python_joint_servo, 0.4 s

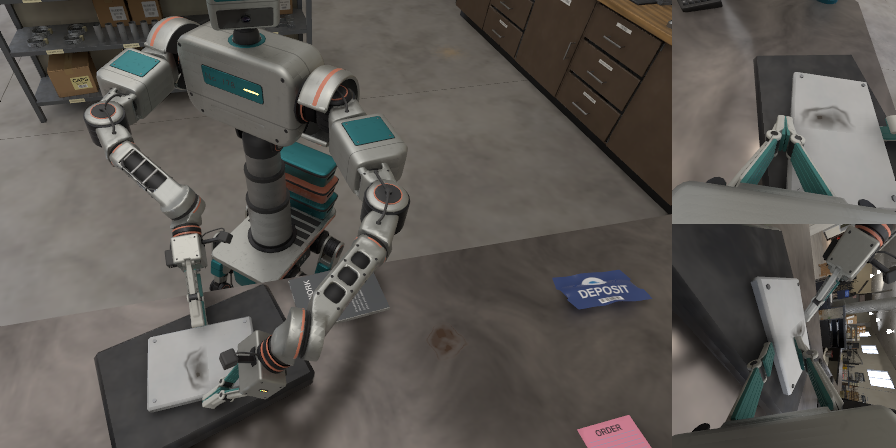R joints 86 -11 -99 69 -159 44 -33, 644 304 93, 62 64 -46, 32 32 89, 36. L joints 85 53 -84 55 -78 69 -75, 759 441 81, 49 -51 -71, -74 -67 -3, 0. Torso joints 336. Camera 934 797 947, -59 -33 -73, -51 86 3
right.servo_j([1.508, -0.200, -1.726, 1.213, -2.771, 0.776, -0.576])
right.gripper.move(0.036)
left.servo_j([1.479, 0.918, -1.472, 0.966, -1.362, 1.210, -1.312])
left.gripper.move(0.000)
torso.move(0.336)

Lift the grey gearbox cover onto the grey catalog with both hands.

right.servo_j([1.537, -0.223, -1.714, 1.172, -2.742, 0.769, -0.596])
right.gripper.move(0.034)
left.servo_j([1.517, 0.929, -1.476, 1.010, -1.371, 1.261, -1.293])
